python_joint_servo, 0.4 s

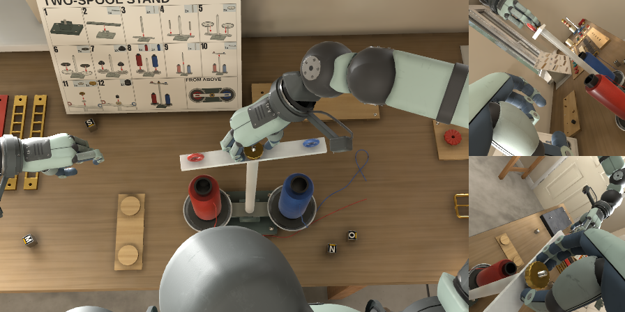R joints 132 30 64 114 28 -38 -87, 373 -1 1163, 0 0 -100, -24 97 0, 33, tips 12 16 104, 20 62 105, 5 62 105, -9 34 55. L joints 133 91 45 111 45 -47 -129, 383 280 1072, 9 -41 -91, -19 89 -42, 23, tips 14 -14 91, 14 -64 91, 5 -36 62, -8 -34 55. Torso joints 823. Base. Camera 77 30 1935, 35 0 -94, -3 -100 -1
right.servo_j([2.303, 0.521, 1.124, 1.990, 0.487, -0.666, -1.517])
right.gripper.move(0.033)
right.move_thumb(0.012, 0.016, 0.104)
right.move_index(0.020, 0.062, 0.105)
right.move_middle(0.005, 0.062, 0.105)
right.move_ring(-0.009, 0.034, 0.055)
left.servo_j([2.329, 1.595, 0.782, 1.940, 0.780, -0.826, -2.243])
left.gripper.move(0.023)
left.move_thumb(0.014, -0.014, 0.091)
left.move_index(0.014, -0.064, 0.091)
left.move_middle(0.005, -0.036, 0.062)
left.move_ring(-0.008, -0.034, 0.055)
torso.move(0.823)
base.move(0.000, 0.000, 0.000)

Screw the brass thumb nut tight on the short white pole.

right.servo_j([2.357, 0.162, 0.902, 1.647, 0.343, -1.301, -2.287])
right.gripper.move(0.030)
right.move_thumb(0.012, 0.019, 0.104)
right.move_index(0.020, 0.058, 0.105)
right.move_middle(0.005, 0.059, 0.105)
right.move_ring(-0.008, 0.034, 0.055)
left.servo_j([2.330, 1.597, 0.783, 1.943, 0.784, -0.825, -2.244])
left.gripper.move(0.024)
left.move_thumb(0.014, -0.014, 0.090)
left.move_index(0.013, -0.064, 0.092)
